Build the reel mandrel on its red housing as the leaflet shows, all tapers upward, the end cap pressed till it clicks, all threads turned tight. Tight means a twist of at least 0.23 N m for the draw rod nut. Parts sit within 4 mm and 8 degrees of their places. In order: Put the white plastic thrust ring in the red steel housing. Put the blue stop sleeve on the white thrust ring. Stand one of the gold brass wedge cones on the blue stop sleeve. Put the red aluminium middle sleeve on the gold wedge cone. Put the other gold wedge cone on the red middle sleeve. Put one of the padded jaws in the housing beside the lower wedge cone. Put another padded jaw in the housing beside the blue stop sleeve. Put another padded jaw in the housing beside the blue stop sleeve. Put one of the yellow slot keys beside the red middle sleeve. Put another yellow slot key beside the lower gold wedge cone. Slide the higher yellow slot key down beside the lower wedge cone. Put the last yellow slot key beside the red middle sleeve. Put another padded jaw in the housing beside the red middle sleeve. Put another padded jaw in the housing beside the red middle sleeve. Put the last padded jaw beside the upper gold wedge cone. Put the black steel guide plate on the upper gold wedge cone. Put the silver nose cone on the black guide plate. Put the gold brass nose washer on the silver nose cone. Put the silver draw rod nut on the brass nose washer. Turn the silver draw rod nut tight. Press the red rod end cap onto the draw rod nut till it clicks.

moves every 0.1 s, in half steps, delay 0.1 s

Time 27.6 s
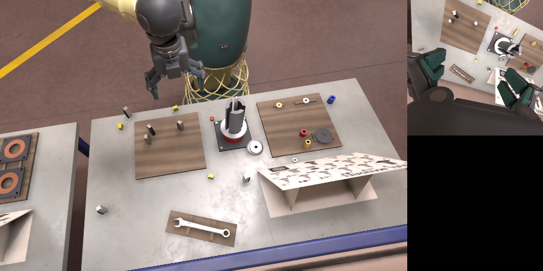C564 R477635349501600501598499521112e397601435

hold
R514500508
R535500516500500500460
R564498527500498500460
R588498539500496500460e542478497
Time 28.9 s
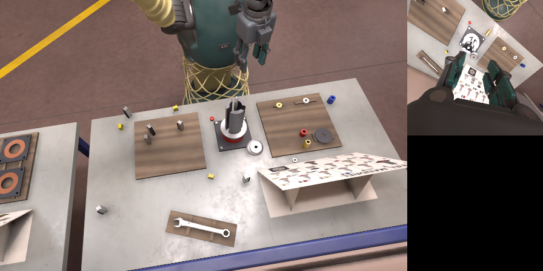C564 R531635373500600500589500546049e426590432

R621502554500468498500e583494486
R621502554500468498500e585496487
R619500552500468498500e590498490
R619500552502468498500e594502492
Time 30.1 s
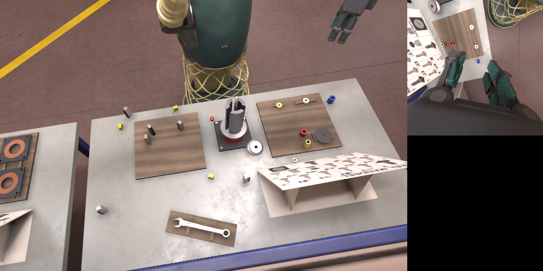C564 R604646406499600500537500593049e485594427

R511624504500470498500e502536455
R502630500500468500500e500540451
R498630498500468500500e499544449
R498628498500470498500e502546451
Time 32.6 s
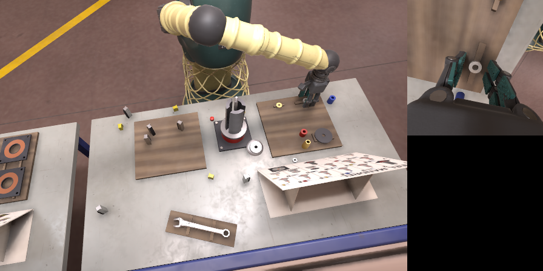C564 R606738406500600500486500599049e499628400

R500500502500500500472
hold
hold
hold
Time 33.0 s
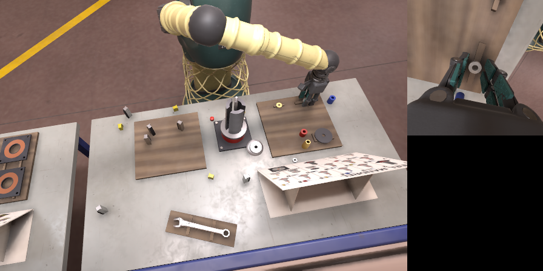C564 R606738406500600500486500599025e499628400

hold
hold
R498478498
R493454497e480484501
R478432492
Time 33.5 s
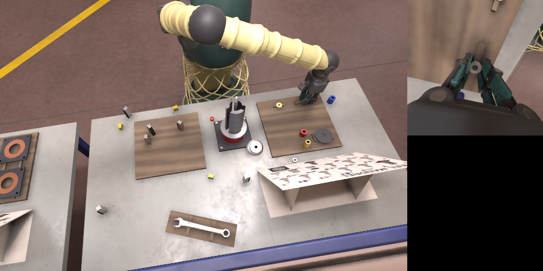C564 R606736406500600500486500599024e498627400

R460420483
R441422474e425466499
R427430468e414474495
R423436465e410476497
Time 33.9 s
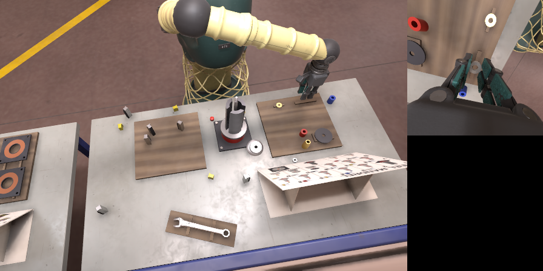C564 R598720403500600499486501599024e486620401

R421438465
R419436465
R421438465e412482505
R420436463e412488505
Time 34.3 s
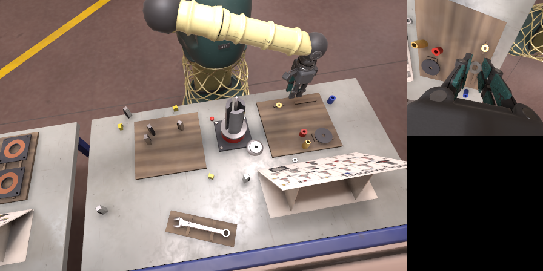C564 R581706395501600500486501599024e466614401

R418438464e414488509
R419438465e417488514
R420436463e420490516
R420438463e424494517
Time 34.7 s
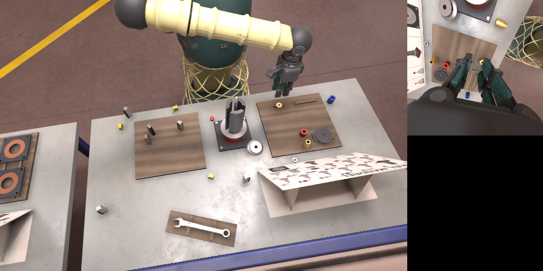C564 R563693388501600500486500599024e446611403

R420438463e426496519
R421436465e428498519
R419436465e430498520
R418444464e432500520
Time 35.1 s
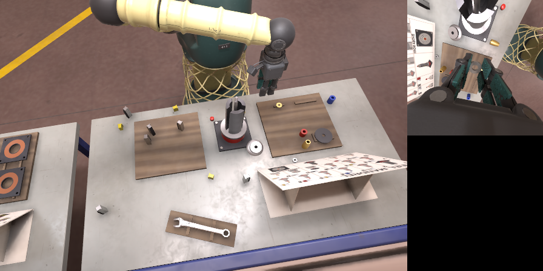C564 R545679380501600500486500599024e429611407

R418454462e436506519
R423470465e442512514
R434488471
R455504477
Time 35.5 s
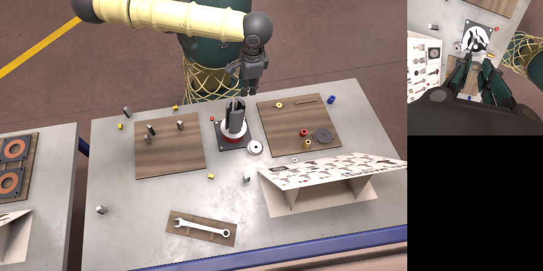C564 R528669372501600500486500599024e414612412

R476510488
R491508495
hold
hold
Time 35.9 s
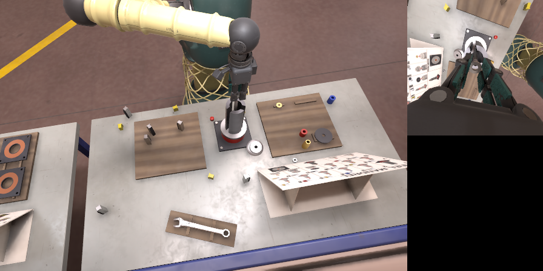C564 R521670369500600500486500599024e409614412

hold
R502508502
R503516504
R502520502502500500500
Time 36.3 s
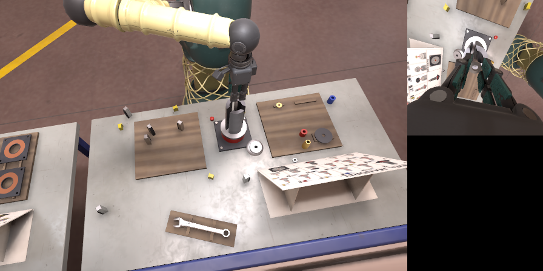C564 R521671369500600500486500599024e409614412

R500520500
R500524500e496512490
R500526502e496514490
R502530502
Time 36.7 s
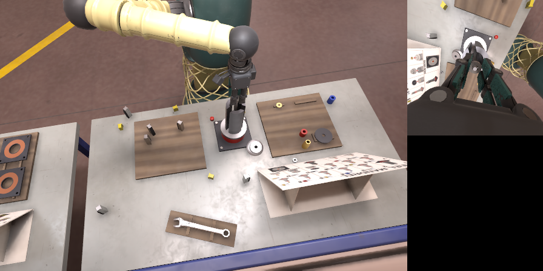C564 R521676369500600501486499599024e409616411

R502534502
R500532500
R500528502
R502514502
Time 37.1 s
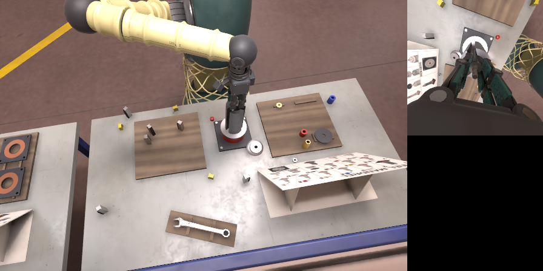C564 R521683369500600501486499599024e408618409

hold
hold
R500500502500500500516
hold
hold
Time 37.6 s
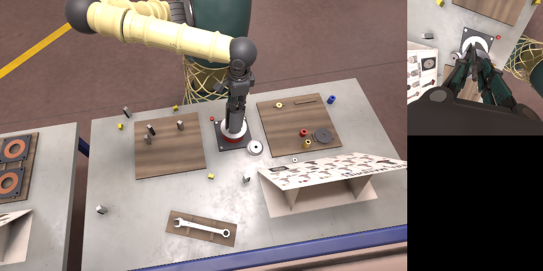C564 R521685369500600500486500599024e408618409

hold
R502496500
R508482501
R517470505500500500508
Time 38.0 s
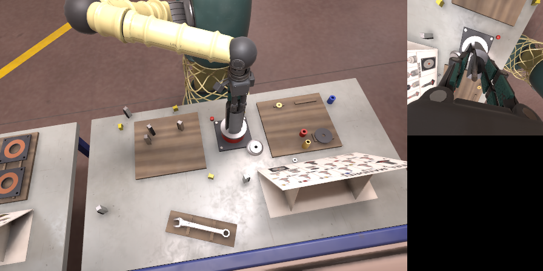C564 R521684370500600501486499599040e408618409

R539474515e532488494
R565490523e553488487
R592512529e578484482
R608528536e592484480
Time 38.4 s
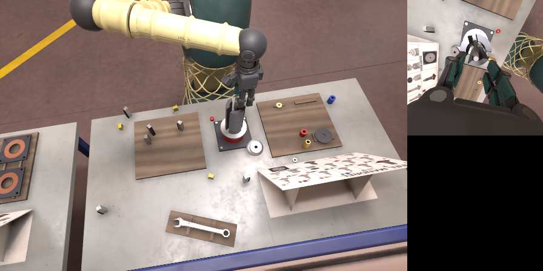C564 R529680372500600501486499599048e415615408

R612538539e600490478
R612544539e604496480
R616548539e608500481
R616546539e609502485
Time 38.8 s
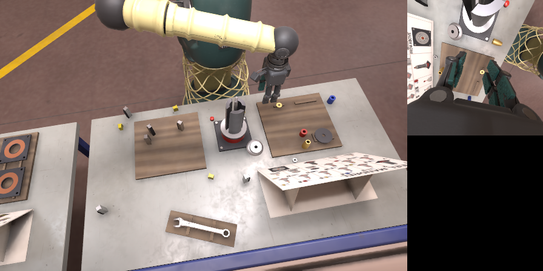C564 R553687380499600501486499599048e438613404

R614546539e610508489
R614546539e612512493
R616546539e613516496
R616546539e614520500
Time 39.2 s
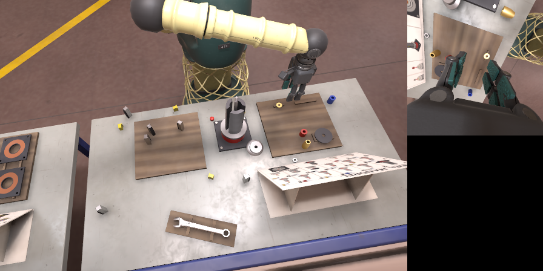C564 R579697388499600501486499599048e463614401

R614546539e613522507
R614546539e614528511
R614544539e612532513
R612544537e609536518
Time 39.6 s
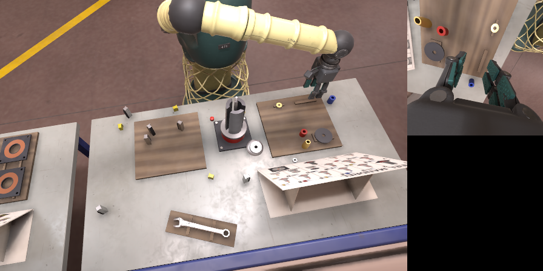C564 R604707397499600501486499599048e489619402

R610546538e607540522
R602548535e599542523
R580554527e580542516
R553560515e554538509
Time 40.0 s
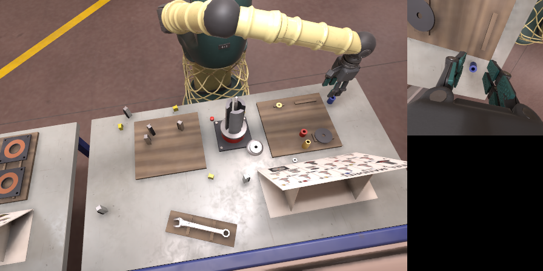C564 R628718405499600501486499599048e513628407

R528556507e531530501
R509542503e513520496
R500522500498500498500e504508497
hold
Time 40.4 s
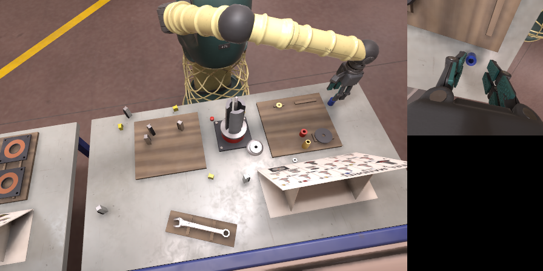C564 R636729407499600501486499599048e522635407

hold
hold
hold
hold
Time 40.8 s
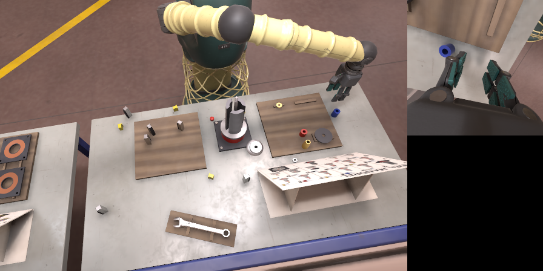C564 R635730407500600500486500599048e522635407

R501500484
R502500463
R503500447
R503500445
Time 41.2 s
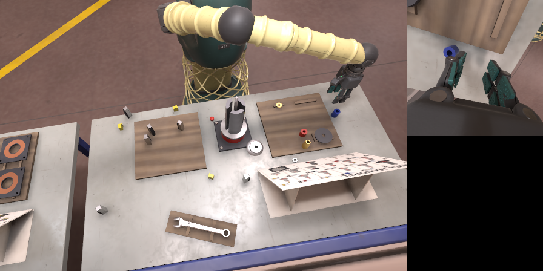C564 R636730403500600500486500599048e521636407

R502500453e498520486
R502500465
R501500482
hold
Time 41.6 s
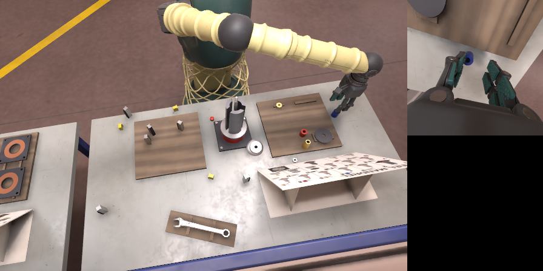C564 R636730393500600500486500599048e521640404

hold
R500500500
R500502498
R500508490
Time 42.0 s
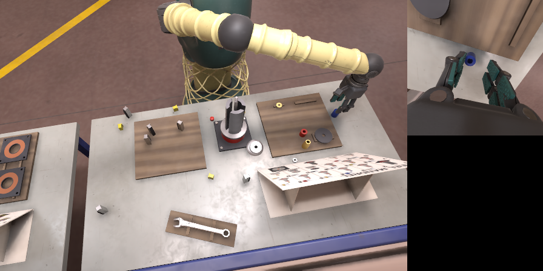C564 R636730392500600500486500599048e521640404

R501516482
R499524484
R501526492
R500526498
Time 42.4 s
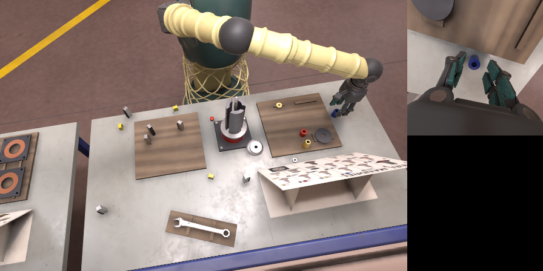C564 R636733389500600500486500599048e522643403

R500524500
R500514500
hold
hold
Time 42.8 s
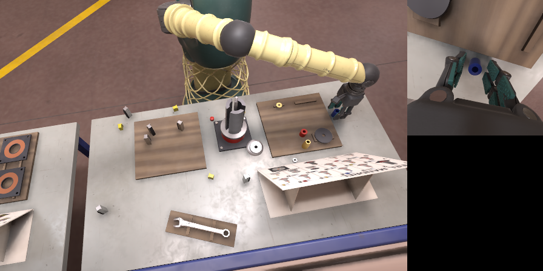C564 R636738389500600500486500599048e523645403

R500498500500500500473
hold
R500500500
hold
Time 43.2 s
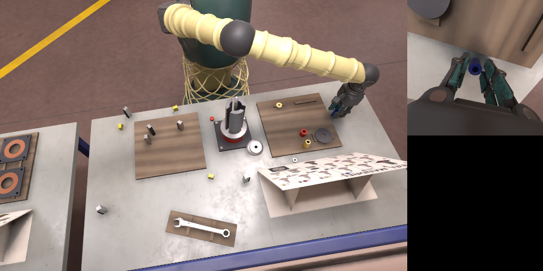C564 R636738389500600500486500599024e523644403

hold
R500500500500500500496
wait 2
R498478500e491494497
R492452499e482480499
R470428493e463460498
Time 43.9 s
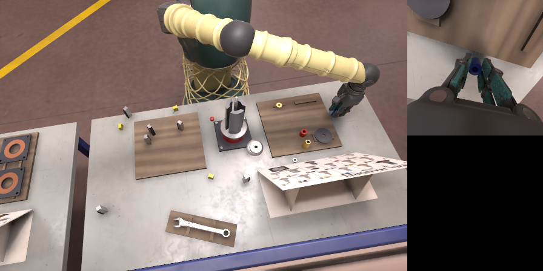C564 R636737389500600500486500599024e522644402

R446418491e440446494
R418420486e417438488
R397428481e398440485
R389430481e390444487
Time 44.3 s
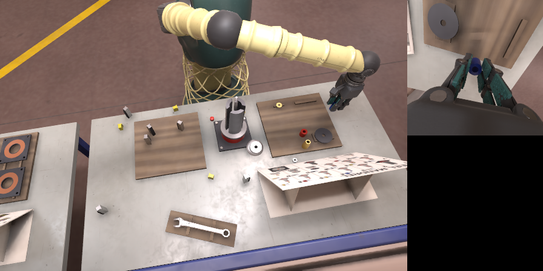C564 R625720387500600499486501599024e509633401

R389430481e391450491
R389430481e389454495
R389432481e390458499
R387432479e389462503
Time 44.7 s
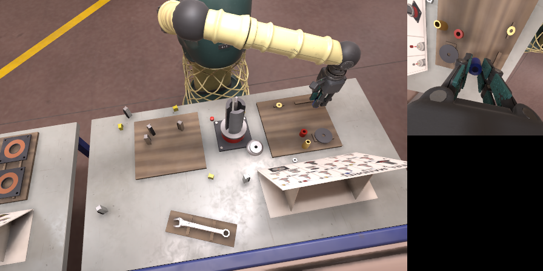C564 R601705383501600500486501599024e485621399

R387430481e388468507
R387430481e391472513
R387430481e391476517
R387432481e394480519
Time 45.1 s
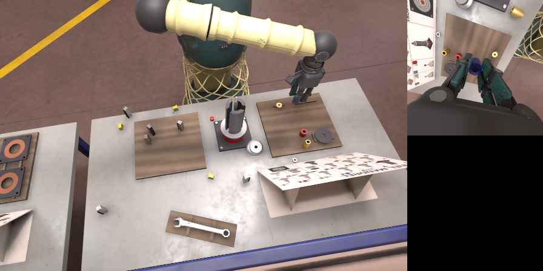C564 R576690379501600500486501599024e460614401

R387432481e396484522
R389430479e399488524
R391432480e405492527
R391438480e408496528
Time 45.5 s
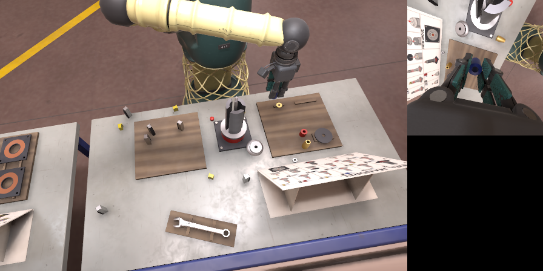C564 R552675375501600500486500599024e436610406

R393448482e411502528
R406468484e425508521
R422488485e438512515
R447504489e457512510
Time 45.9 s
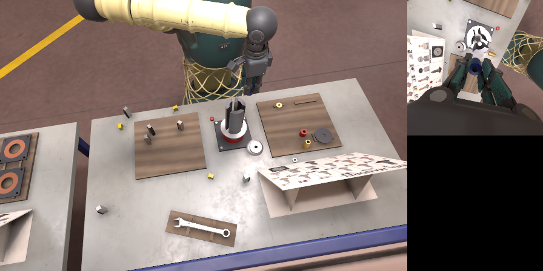C564 R529664371501600500486500599024e416611412

R468510493e474510504
R486506498
hold
hold
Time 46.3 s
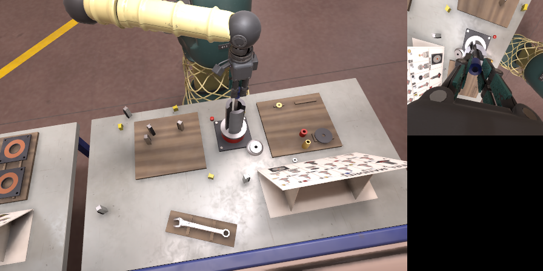C564 R521665369500600500486500599024e409613413

hold
R502508500
R502514500
R500516500
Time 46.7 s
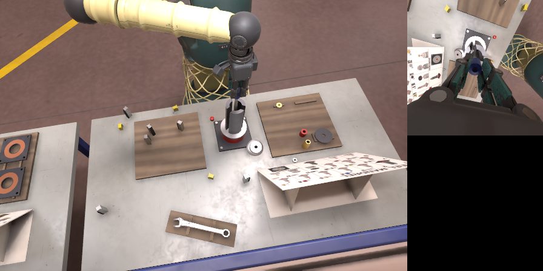C564 R521666369500600500486500599024e409613413

R500516500
R500522502502502500500
R500526502
R500528500
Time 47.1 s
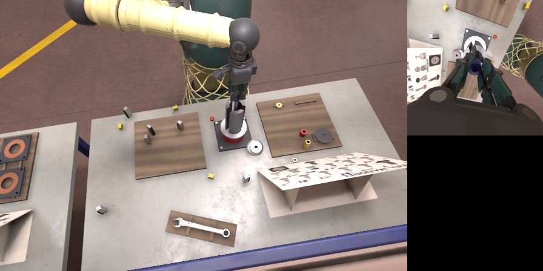C564 R521671369500600501487499599024e409614412

R500528500e496514489
R502528500
R500530500
R500530502
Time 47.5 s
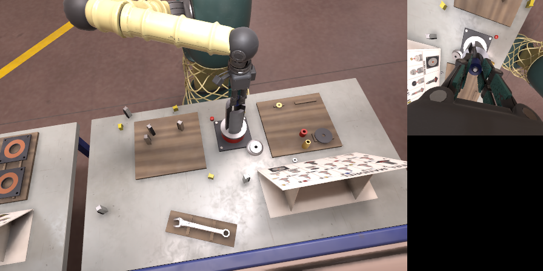C564 R521677369500600501487499599024e408616410

R500528502
R500526500
R500522500
R500512502
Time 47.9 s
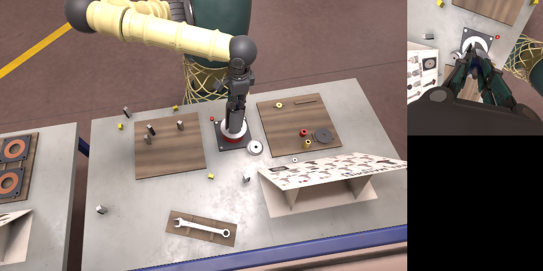C564 R521684369500600501487499599024e408618409

hold
hold
R500500500500500500516
hold
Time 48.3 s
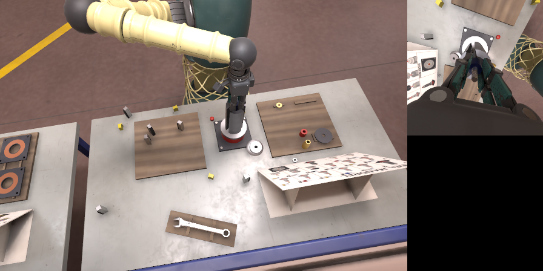C564 R521685369500600501487499599024e408618409

hold
R502498502
R502496502
R502478500
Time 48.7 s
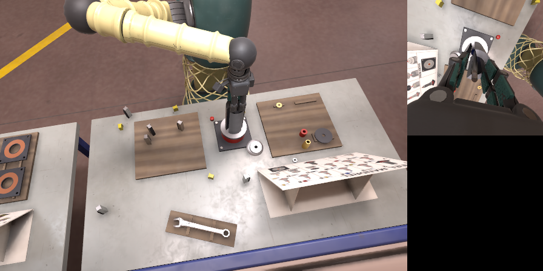C564 R521684370500600501487499599040e408618409

R500458500e501492506
R500438502e502488510
R500430500e504482513
R502438500
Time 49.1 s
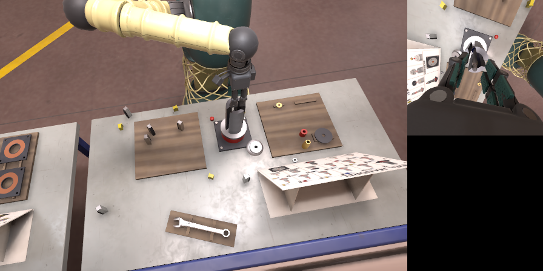C564 R521674369501600501487499599040e408616411

R502458502
R500480502
hold
hold
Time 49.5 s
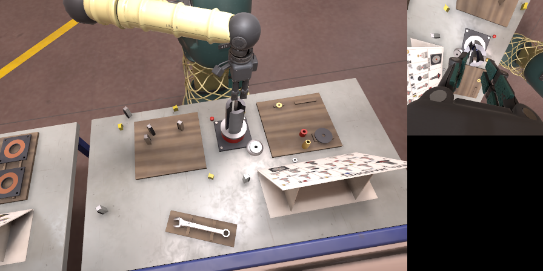C564 R521666370500600501487499599040e409613413

hold
B499500499
B490500492
B477500481
B467501472
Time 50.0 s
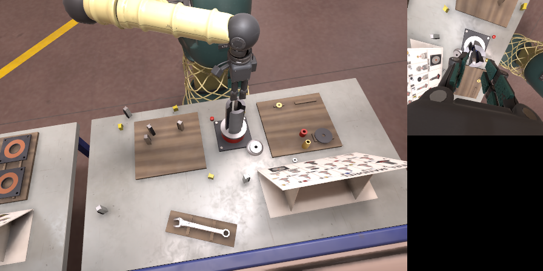C564 R519667370500600501488499599040e408613416

R497494507 B466501471
B476500481
R507506493
hold
